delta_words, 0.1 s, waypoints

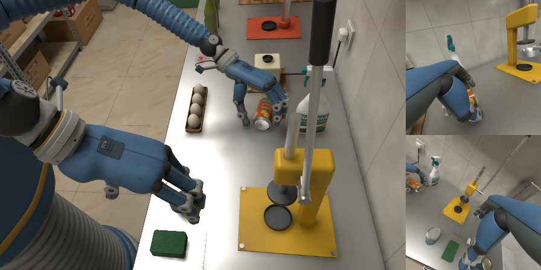R -166 556 325, 0 100 0, 99 0 -11, 154, tips 26 -17 196, 37 167 199, 7 168 200, -22 168 194. L 119 803 745, 13 90 -42, -91 27 31, 85, tips 26 -20 198, 37 -130 200, 7 -130 200, -22 -131 194. Camera 1709, -8 76 65, 99 11 0

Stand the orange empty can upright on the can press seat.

R away 1 tipaway 0 L right 12 away 24 tipaway 1 ccw 1 open 1t500501500i500499500m500500500r500499500
